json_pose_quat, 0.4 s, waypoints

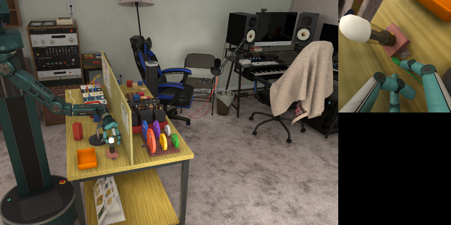R 487 448 857, 60 1 -80, -80 -1 -60, 33, tips 0 29 106, 20 11 152, -19 11 153. Base. Camera 1860 -68 1792, -75 49 -45, 54 84 3
{"arm": {"position": [0.487, 0.448, 0.857], "rotation": [0.225, -0.677, 0.666, -0.219], "gripper": 0.033, "thumb": [0.000, 0.029, 0.106], "index": [0.020, 0.011, 0.152], "middle": [-0.019, 0.011, 0.153]}, "base": [0.000, 0.000, 0.000]}

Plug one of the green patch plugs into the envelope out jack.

{"arm": {"position": [0.488, 0.443, 0.856], "rotation": [0.217, -0.669, 0.676, -0.221], "gripper": 0.032, "index": [0.019, 0.011, 0.152], "middle": [-0.018, 0.011, 0.152]}}
